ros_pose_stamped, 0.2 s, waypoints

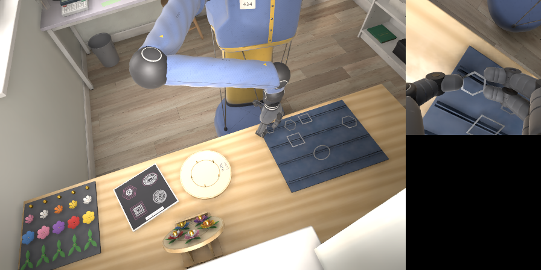R 549 -13 811, -2 1 -100, -68 73 2, 29, tips 0 -26 158, 15 24 160, -15 26 160. Base. Camera 1193 -224 1848, -53 -8 -84, 7 99 -13
pose: {position: {x: 0.5493, y: -0.0128, z: 0.8112}, orientation: {x: 0.368, y: -0.930, z: -0.010, w: 0.007}}
gripper: {position: 0.0289}
thumb: {thumb_x: 0.0000, thumb_y: -0.0264, thumb_z: 0.1581}
index: {index_x: 0.0152, index_y: 0.0239, index_z: 0.1596}
middle: {middle_x: -0.0152, middle_y: 0.0262, middle_z: 0.1603}
base: {forward: 0.0000, left: 0.0000, turn_left: 0.000}

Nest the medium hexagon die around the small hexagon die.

pose: {position: {x: 0.5602, y: -0.0436, z: 0.8221}, orientation: {x: 0.358, y: -0.934, z: -0.011, w: 0.010}}
gripper: {position: 0.0261}
thumb: {thumb_x: 0.0000, thumb_y: -0.0246, thumb_z: 0.1573}
index: {index_x: 0.0152, index_y: 0.0237, index_z: 0.1597}
middle: {middle_x: -0.0152, middle_y: 0.0244, middle_z: 0.1599}
